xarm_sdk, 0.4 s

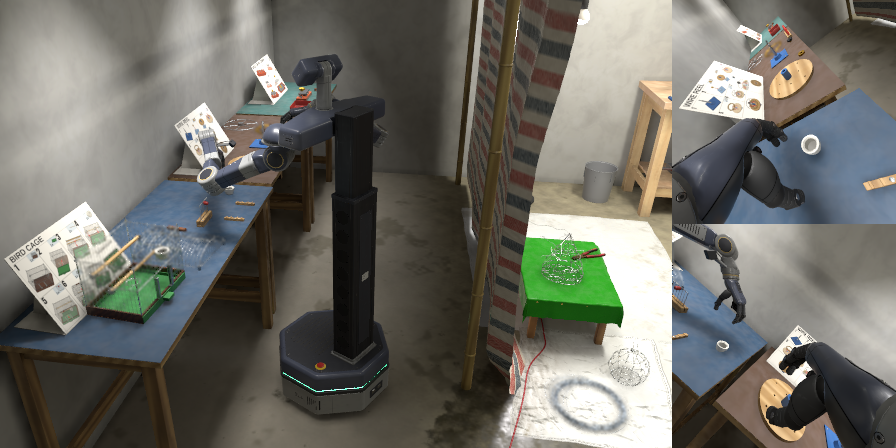R 520 -323 260, 32 28 -91, 68 61 42, 57, tips 15 11 124, 23 83 126, 6 83 126, -10 40 66, -22 40 59. L 611 65 143, 2 -1 -100, -63 78 -2, 75, tips 15 -2 124, 24 -92 125, 6 -92 125, -10 -41 66, -22 -39 59. Base. Camera -1402 1731 1185, 55 -69 -46, -78 -62 -1
right.set_servo_cartesian([520.0, -323.3, 259.7, 155.1, 0.2, 131.8])
right.set_gripper_position(507)
right.move_thumb(15.0, 10.5, 124.4)
right.move_index(23.4, 83.0, 125.7)
right.move_middle(6.4, 82.6, 125.6)
right.move_ring(-10.0, 39.8, 66.3)
right.move_little(-21.7, 39.6, 59.1)
left.set_servo_cartesian([611.0, 65.3, 143.4, -178.6, 0.5, -141.1])
left.set_gripper_position(667)
left.move_thumb(15.1, -1.5, 124.3)
left.move_index(24.1, -91.7, 125.0)
left.move_middle(5.9, -92.0, 125.0)
left.move_ring(-10.2, -40.6, 65.9)
left.move_little(-21.8, -38.8, 59.4)
base.move(0.0, 0.0, 0.0)

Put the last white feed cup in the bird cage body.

right.set_servo_cartesian([520.0, -323.9, 259.5, 155.1, 0.2, 131.8])
right.move_thumb(14.8, 10.3, 124.4)
right.move_index(23.4, 83.1, 125.7)
right.move_middle(6.4, 82.7, 125.6)
right.move_ring(-10.0, 39.8, 66.4)
right.move_little(-21.7, 39.7, 59.1)
left.set_servo_cartesian([632.0, 4.8, 109.5, -183.8, 0.2, -143.2])
left.move_thumb(15.1, -1.4, 124.3)
left.move_index(23.4, -92.4, 125.1)
left.move_middle(5.9, -91.8, 125.0)
left.move_little(-21.5, -38.8, 59.5)
base.move(-0.1, 0.1, 0.0)
